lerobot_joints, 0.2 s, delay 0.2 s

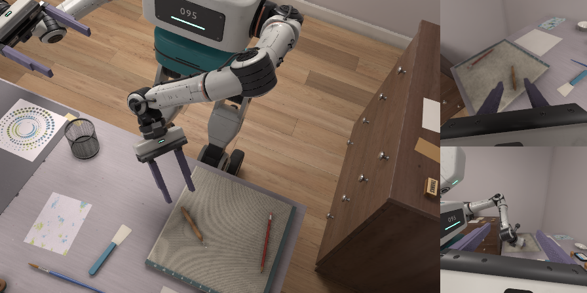R joints 38 40 6 103 -56 86 -31, 427 -179 361, 8 99 -7, 99 -9 -11, 128. L joints 110 3 -126 96 78 -93 -35, 519 157 85, 44 61 -66, 82 -58 0, 58. Torso joints 282. Camera 932 337 1032, -53 -12 -84, -38 92 11
{"right_j1.pos": 37.7, "right_j2.pos": 40.3, "right_j3.pos": 6.3, "right_j4.pos": 103.5, "right_j5.pos": -55.5, "right_j6.pos": 86.4, "right_j7.pos": -30.8, "right_grip.pos": 100, "left_j1.pos": 110.0, "left_j2.pos": 3.3, "left_j3.pos": -126.0, "left_j4.pos": 96.4, "left_j5.pos": 77.7, "left_j6.pos": -93.3, "left_j7.pos": -35.2, "left_grip.pos": 46, "t1.pos": 282.1}

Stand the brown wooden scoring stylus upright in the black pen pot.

{"right_j1.pos": 37.6, "right_j2.pos": 40.3, "right_j3.pos": 6.4, "right_j4.pos": 103.5, "right_j5.pos": -55.5, "right_j6.pos": 86.4, "right_j7.pos": -30.8, "right_grip.pos": 100, "left_j1.pos": 106.5, "left_j2.pos": 4.7, "left_j3.pos": -129.6, "left_j4.pos": 94.5, "left_j5.pos": 73.7, "left_j6.pos": -89.8, "left_j7.pos": -35.2, "left_grip.pos": 24, "t1.pos": 282.4}
